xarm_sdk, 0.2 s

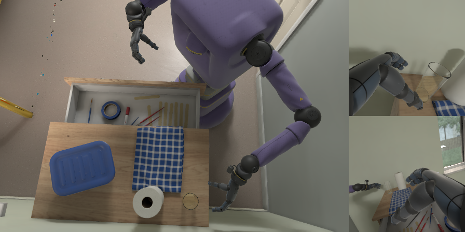R 425 -30 260, -14 88 -46, 91 30 28, 83, tips 17 -11 104, 26 92 107, 7 92 107. L 551 598 127, 72 -36 -60, -45 -89 0, 83, tips 17 11 104, 26 -92 107, 7 -92 107. Camera 653 462 1143, -17 -22 -96, -81 59 0
right.set_servo_cartesian([424.7, -29.7, 259.6, 148.5, -57.3, 135.2])
right.set_gripper_position(850)
right.move_thumb(16.7, -10.8, 104.2)
right.move_index(26.3, 91.7, 106.6)
right.move_middle(7.2, 91.7, 106.6)
left.set_servo_cartesian([550.8, 597.8, 127.1, -179.6, -53.3, -26.9])
left.set_gripper_position(850)
left.move_thumb(16.6, 11.4, 104.0)
left.move_index(26.3, -91.8, 106.7)
left.move_middle(7.2, -91.8, 106.7)

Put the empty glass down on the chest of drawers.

finish()
